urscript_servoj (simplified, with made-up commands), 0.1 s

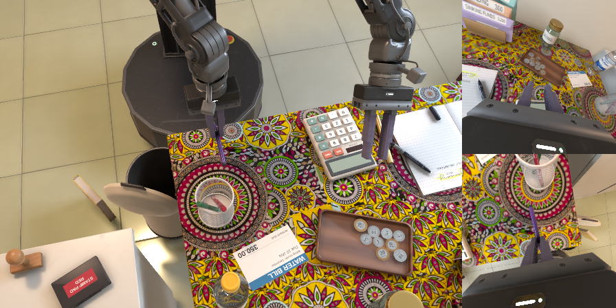R joints -29 65 -1 66 -25 53 34, 600 97 814, 14 3 -99, 16 -99 0, 9. L joints -3 51 -50 86 -81 -40 84, 704 435 858, 74 -10 -67, 3 -98 18, 26. Torso joints 529. Camera 1104 109 1676, -45 2 -89, 6 100 -1
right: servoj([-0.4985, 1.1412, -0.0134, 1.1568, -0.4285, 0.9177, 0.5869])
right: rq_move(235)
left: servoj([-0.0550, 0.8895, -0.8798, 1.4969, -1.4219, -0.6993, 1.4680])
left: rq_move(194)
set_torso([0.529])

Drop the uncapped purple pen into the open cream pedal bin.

right: servoj([-0.4487, 1.0130, -0.0226, 1.3249, -0.4301, 0.8840, 0.5477])
right: rq_move(254)
left: servoj([-0.0551, 0.8898, -0.8800, 1.4964, -1.4224, -0.6988, 1.4688])
